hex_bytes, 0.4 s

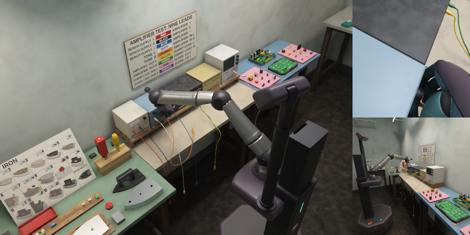R -159 1207 1417, -31 95 4, 73 21 65, 0, tips 14 37 106, 18 56 109, 7 45 63, -10 43 56, -22 41 51. Base. Camera 2113, -4 65 76, 100 6 0

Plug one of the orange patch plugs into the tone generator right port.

81380880C800800800FFF800800800800800800800800800800800800800800800800800800
